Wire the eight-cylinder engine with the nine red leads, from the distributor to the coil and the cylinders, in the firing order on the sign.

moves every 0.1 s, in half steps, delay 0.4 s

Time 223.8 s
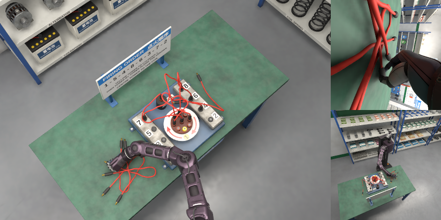C568 R440934352433569526463500407003t513528603i513551604m506537556r492534551l483534546e532876339

R446412507508500516500t503525488i505476488
R444388502510500522500i504475488r500501499
R442374498510500526500t503524489m500500499l500501499
R446366498510500526500e490456511
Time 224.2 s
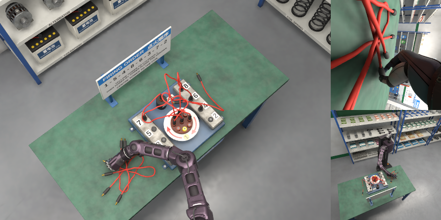C568 R437930353431567527463500407002t513530603i514550604m506538554r492534548l482534544e530875339

R451362498508500523500
R457358498508500518500t504525488r499501499
R463358495507500515500
R467356495506500513500e481438507
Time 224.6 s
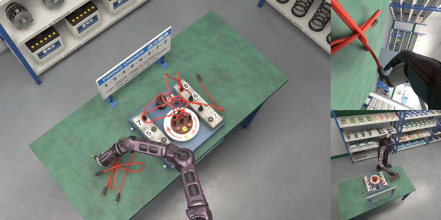C568 R425907354422554531463500407002t513529603i513550604m506538553r492535548l482535543e527869340

R472354496503500512500e482434504
R474354497502500510500e478428501
R476356496503500507500
R479352497503500507500
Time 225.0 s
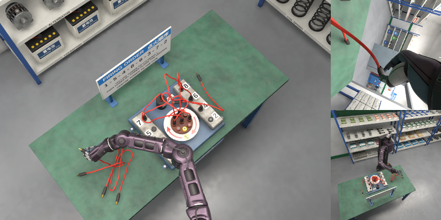C568 R418880354417544533463500407002t513529603i513550604m506538552r491536547l482535543e524858342

R481352498503500507500
R481352498503500505500e464426479
R480354496503500505500e456420472
R482352495503502505500
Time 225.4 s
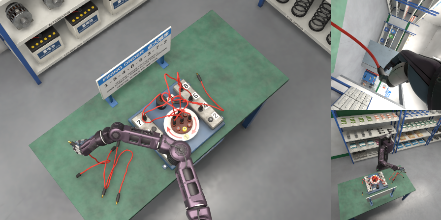C568 R413853354414539534463500407002t514529603i513550604m506538552r491536547l482535543e520845341

R482354495
R485374496502500504500
R489410494502500504500
R492440497
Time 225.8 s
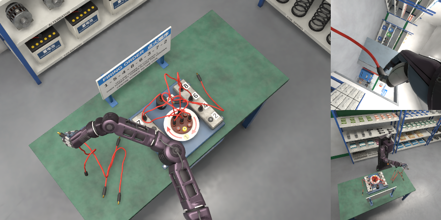C568 R409825354413535534463500407002t514529603i513550604m506538552r491536547l482535543e511830336

R496456502
R502474504500506500500t502525488
R509500500500510500500
R520520504499514498500
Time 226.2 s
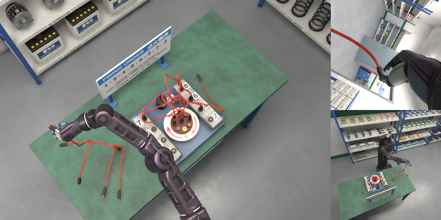C568 R407806354412533535463500407002t514529603i513550604m506538552r491536547l482535543e500818326

R524528504499514498500
R520526500499514498500
R520534500498518496500e557512533
R536558507497532495500e586510539
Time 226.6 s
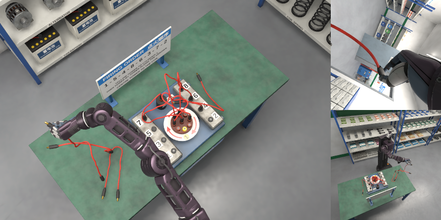C568 R408805355414533539458500409002t513529603i513550604m506538552r491536547l482535543e503818328

R557584518495546494500e608500538
R569600521495552494500
R568604519493552494500
R565606516492554493500
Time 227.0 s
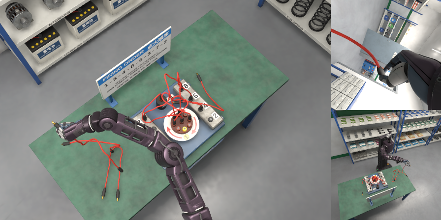C568 R412812357421536550446501416002t513529603i513550604m506538552r491536547l482535543e515821335

R563608517490556493500
R566608523489558496500
R568608528490560498500
R569610530490562498500
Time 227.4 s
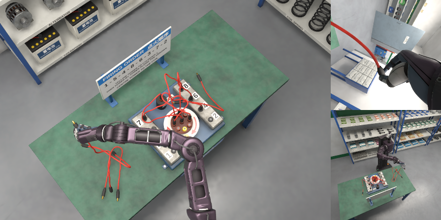C568 R426832362445541573421501439002t513529603i513550604m506538552r491536547l482535543e533819339

R568608528490562498500
R568610528490562498500
R569610530489562501500e493540508
R569604530487560501500e486528504
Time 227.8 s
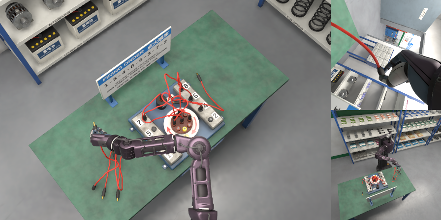C568 R440853368477547585404500473002t513529603i513550604m506538552r491536547l482535543e539827342

R566592529482560504500e488522503
R565576527477558506500e495520503
R562560524471556509500
R558548522467552515500
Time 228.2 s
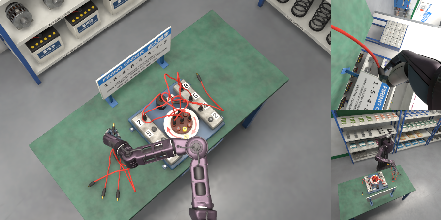C568 R454874374511553584401500513002t513529603i513550604m506538552r491536547l482535543e537835344

R558536520465550520500
R555528519467548524500
R554522517468546526500
R553516515468544530500
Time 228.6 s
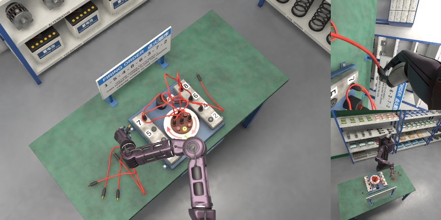C568 R467888379535568565412500548002t513529603i513550604m506538552r491536547l482535543e537839344

R553510515469544534500
R552506513471542538500
R552504511474542539500
R549502510475540542500
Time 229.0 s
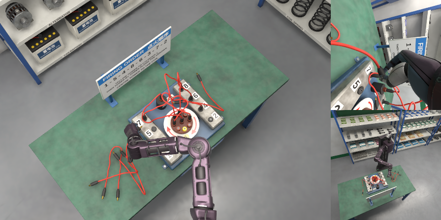C568 R477893382538585536431500572002t513529603i513550604m506538552r491536547l482535543e544842344

R551500510478540543500
R550500508482538546500
R552500507484538547500
R549500506489538547500
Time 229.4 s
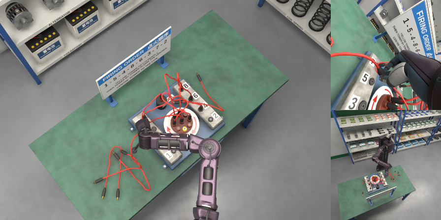C568 R487895384521597511454500589002t512529603i513550604m506538552r491536547l482535543e555844343

R547502507491540548500
R543506507494540549500
R538508507496538548500
R532514507498538549500
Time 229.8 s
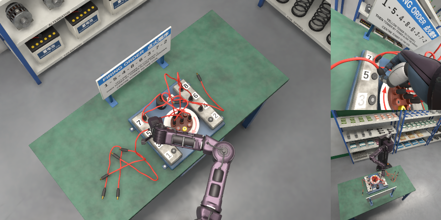C568 R495895385492600498478500597002t512529603i513550604m506538552r491536547l482535543e569846340

R523518507503540549500
R502530510506538546500
R480540514509534542500
R463546515507528534500t507524489i505476487
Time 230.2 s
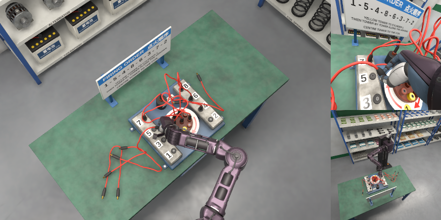C568 R502897387460592502504500600001t511530603i513550604m506538552r491536547l482535543e580848334

R456544514506522528500
R467530509504514518500
R481514502
hold
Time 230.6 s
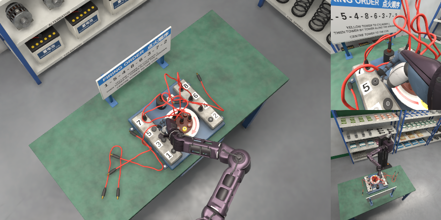C568 R499903390439577517526500597001t510530603i513550604m506538552r491536547l482535543e579850335

hold
hold
Rt508525488i505477488
hold
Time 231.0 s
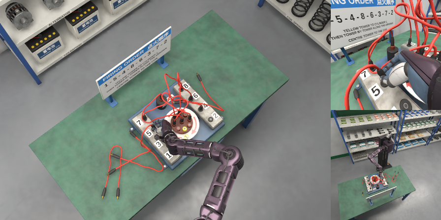C568 R495907392434572522532500595002t510529603i514549604m506538552r491536547l482535543e574851337

hold
hold
hold
hold
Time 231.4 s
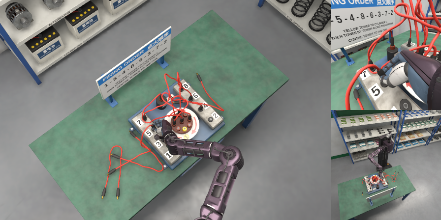C568 R495907392434572522532500595002t511529603i513549604m506538552r491536547l482535543e574851337

hold
hold
hold
hold
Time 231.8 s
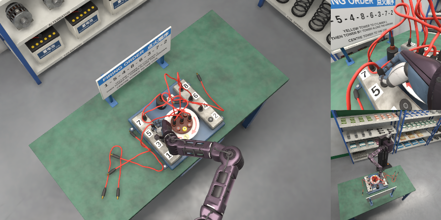C568 R495907392434572522532500595002t513529603i513549604m506538552r491536547l482535543e574851337

hold
hold
hold
hold
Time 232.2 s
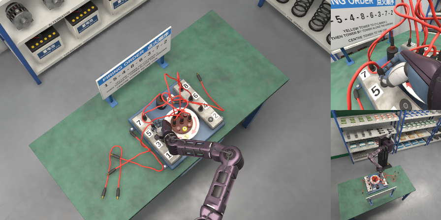C568 R495907392434572522532500595002t513529604i513549604m506538552r491536547l482535543e574851337

hold
hold
hold
hold
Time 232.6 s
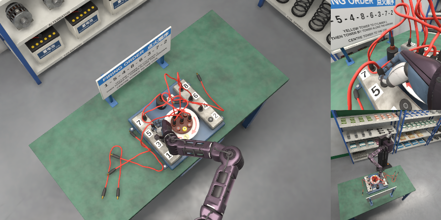C568 R495907392434572522532500595002t513529604i513549604m506538552r491536547l482535543e574851337

hold
hold
hold
hold
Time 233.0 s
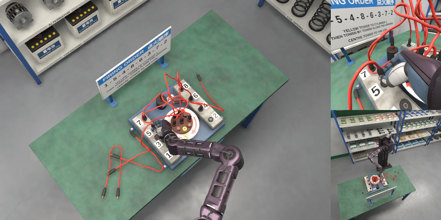C568 R495907392434572522532500595002t514529604i513549604m506538552r491536547l482535543e574851337

hold
hold
hold
hold
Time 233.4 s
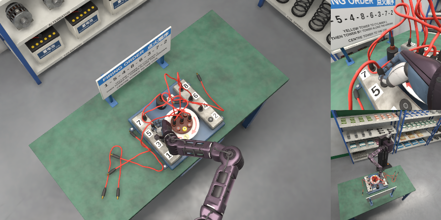C568 R495907392434572522532500595002t514529604i513549604m506538552r491536547l482535543e574851337

hold
hold
hold
hold
